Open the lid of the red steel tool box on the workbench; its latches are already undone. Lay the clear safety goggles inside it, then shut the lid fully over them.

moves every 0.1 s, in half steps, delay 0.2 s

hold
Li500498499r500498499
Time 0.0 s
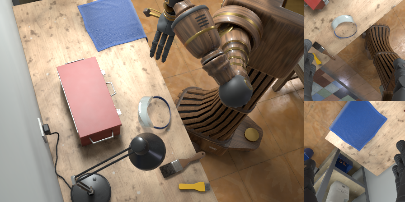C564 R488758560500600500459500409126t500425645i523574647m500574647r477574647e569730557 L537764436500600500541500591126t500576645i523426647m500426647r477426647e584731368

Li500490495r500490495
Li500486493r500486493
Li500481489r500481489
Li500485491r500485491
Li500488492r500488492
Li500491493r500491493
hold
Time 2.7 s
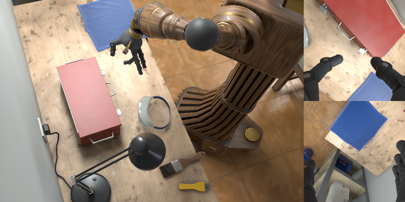C564 R488758560500600500459500409126t500425645i523574647m500574647r477574647e569729557 L495816447462591482411470535041t500533645i523398629m500474647r477398629e551710402

L501560488515464527500t500494499i500501501m500506499r500501501
L506560487516466530500t500489498i500503503m500511497r500503503
L510560485516466530500t500498501i500499499m500496501r500499499
L514560483516468530500t500501501i500498498r500498498
L516558480516470530500
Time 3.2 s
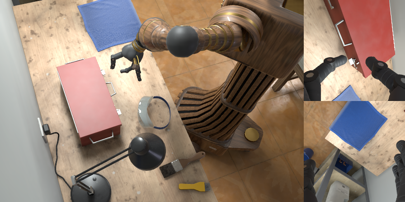C564 R488759560500600500459500409126t500425645i523574647m500574647r477574647e568730558 L495833444446582479417445499022t500525644i523400631m500485644r477400631e539722403

L514548483514474526500
L511532488509482518500
L506518494505490511500
hold
L501500498502498501500
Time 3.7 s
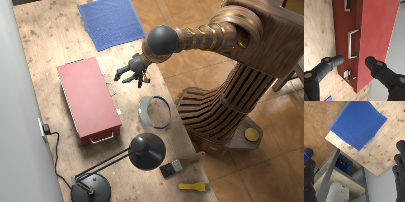C564 R488759560500600500459500409126t500425645i523574647m500574647r477574647e568730558 L498846440435571474433430475034t500527645i523397629m500475647r477397629e528731412

hold
hold
L492506497
L480520494
L472530491
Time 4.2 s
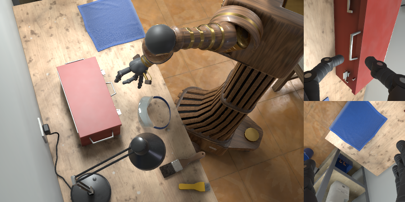C564 R488758560500600500459500409126t500425645i523574647m500574647r477574647e568730558 L498846439434571474435429473034t500527645i523397629m500475647r477397629e527732412

L466534489
L469532489
L475526490
L477516492
L478508490
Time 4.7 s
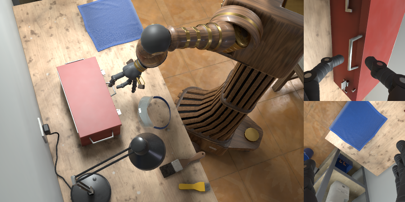C564 R488759560500600500459500409126t500425645i523574647m500574647r477574647e568730558 L490855437434571473435429473034t500527645i523397629m500475647r477397629e524736416

L484496492
L489480495501500498500
L492452497501500496500
L495426497502500494500
L492410494503500492500m500503499
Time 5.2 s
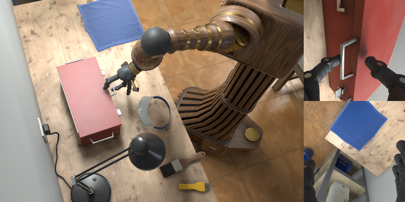C564 R488759560500600500459500409126t500425645i523574647m500574647r477574647e568730558 L485854435435571474434430473036t500527645i523397629m500473647r477397629e528735408

L487408491504500491500m500504499
L478408490504500491500m500505499
L466406486504500491500
L452406482504500491500m500505498
L442410478502500489500m500505498
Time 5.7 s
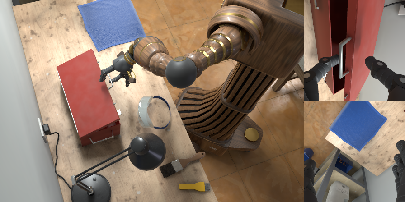C564 R488758559500600500459500409126t500425645i523574647m500574647r477574647e568730558 L481830433441578476428437471037t500527645i523397629m500472647r477397629e549739381

L433416474502500489500m500505498
L425424471504500491500
L420434468504500491500m500504499
L414446463504500491500
L408456462504500491500
